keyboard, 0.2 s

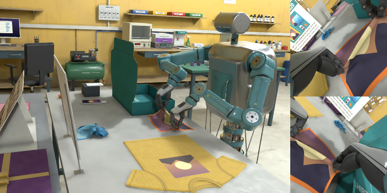R 125 504 1593, 0 100 0, -92 0 -38, 0, tips 15 39 124, 22 50 125, 5 50 124. L 193 547 1418, 0 100 0, 97 0 23, 0, tips 14 -37 125, 23 -50 125, 4 -51 125. Base. Camera 568, 1 27 96, 100 -5 0

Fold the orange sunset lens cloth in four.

R> r4 L> a3 r12 s2
